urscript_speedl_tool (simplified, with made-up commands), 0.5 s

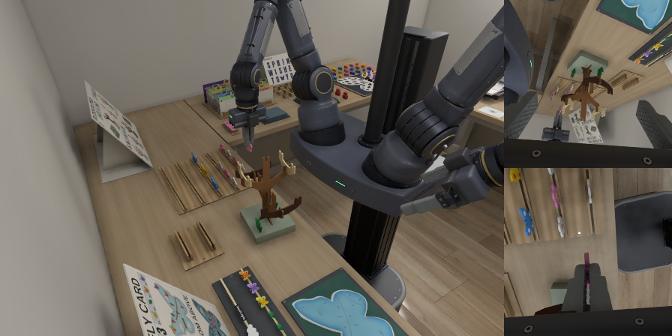R -32 545 914, -1 100 0, 89 1 47, 4. L 310 417 486, -52 73 44, -64 0 -77, 110. Base. Camera 731, -2 58 81, 100 4 0

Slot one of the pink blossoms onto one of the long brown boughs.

right: speedl(in_tool([-0.156, -0.057, -0.155, 0.00, 0.02, 0.06]), a=5)
right: rq_move(255)
left: speedl(in_tool([0.000, -0.001, 0.000, 0.00, 0.00, 0.00]), a=5)
left: rq_move(0)
set_base([0.000, 0.000, 0.000])
